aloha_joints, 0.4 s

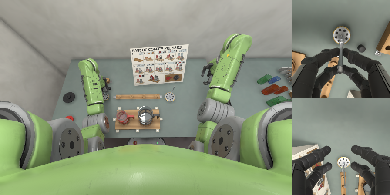R joints 24 -11 86 35 125 142 -79, 484 -374 261, 0 1 -100, -100 0 0, 37, tips 18 -27 146, 18 27 146, -18 27 146, -18 -27 146. L joints 15 -5 38 71 132 132 -49, 481 303 120, -1 0 -100, 97 26 -1, 0, tips 18 7 147, 18 -8 147, -18 -6 145, -18 6 146. Torso joints 832. Base. Head 0 66. Camera 93 0 856, 40 0 -91, 0 -100 0
[0.261, -0.082, 0.670, 1.235, 2.299, 2.308, -0.847, 0.00, 0.018, 0.007, 0.147, 0.018, -0.008, 0.147, -0.018, -0.006, 0.145, -0.018, 0.006, 0.146, 0.417, -0.198, 1.498, 0.618, 2.183, 2.475, -1.379, 0.29, 0.018, -0.027, 0.146, 0.018, 0.027, 0.146, -0.018, 0.027, 0.146, -0.018, -0.027, 0.146, 0.832, 0.000, 0.000, 0.000, 0.000, 1.152]

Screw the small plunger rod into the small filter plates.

[0.282, -0.051, 0.621, 1.204, 2.330, 2.247, -0.825, 0.00, 0.018, -0.001, 0.143, 0.018, 0.005, 0.141, -0.018, 0.003, 0.141, -0.018, -0.003, 0.142, 0.417, -0.198, 1.498, 0.618, 2.183, 2.475, -1.379, 0.29, 0.018, -0.027, 0.146, 0.018, 0.027, 0.146, -0.018, 0.027, 0.147, -0.018, -0.027, 0.146, 0.832, 0.000, 0.000, 0.000, 0.001, 1.150]
